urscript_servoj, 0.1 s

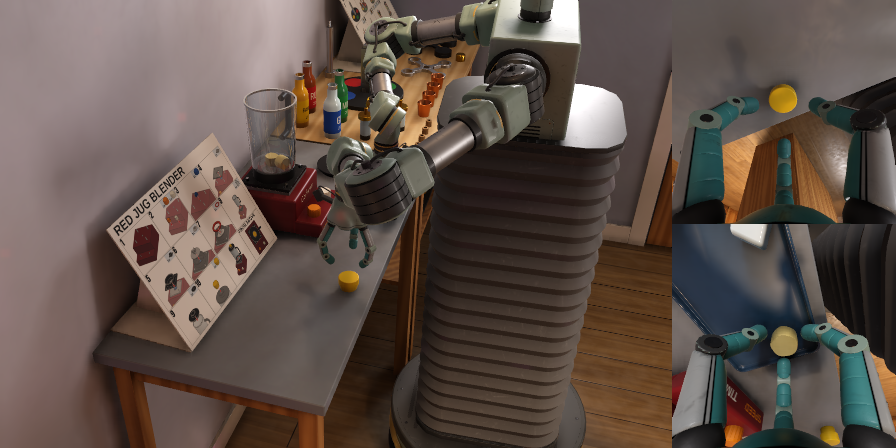R joints 74 18 -115 118 -144 86 138, 330 -45 27, 0 0 -100, -58 82 0, 46, tips 0 -31 147, 27 15 147, -27 15 146. L joints 76 60 -104 129 -139 89 -43, 348 273 90, 0 0 -100, 0 -100 0, 64, tips 0 40 146, 35 -20 147, -34 -20 146. Torso joints 465. Base. Camera 57 1598 1084, 20 -81 -56, -97 -23 0
servoj([1.2933, 0.3156, -1.9988, 2.0580, -2.5096, 1.5028, 2.4003]) # right
rq_move(173) # right
set_thumb([0.000, -0.031, 0.147]) # right
set_index([0.027, 0.015, 0.147]) # right
set_middle([-0.027, 0.015, 0.146]) # right
servoj([1.3237, 1.0424, -1.8138, 2.2497, -2.4235, 1.5545, -0.7470]) # left
rq_move(140) # left
set_thumb([0.000, 0.040, 0.146]) # left
set_index([0.035, -0.020, 0.147]) # left
set_middle([-0.034, -0.020, 0.146]) # left
set_torso([0.465])
set_base([0.000, 0.000, 0.0000])

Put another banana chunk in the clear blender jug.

rq_move(215) # right
set_thumb([0.000, -0.019, 0.147]) # right
set_index([0.016, 0.010, 0.147]) # right
set_middle([-0.018, 0.010, 0.146]) # right
rq_move(141) # left
set_thumb([0.000, 0.039, 0.146]) # left
set_index([0.034, -0.020, 0.146]) # left
set_middle([-0.035, -0.020, 0.146]) # left
set_base([0.000, 0.000, -0.0001])
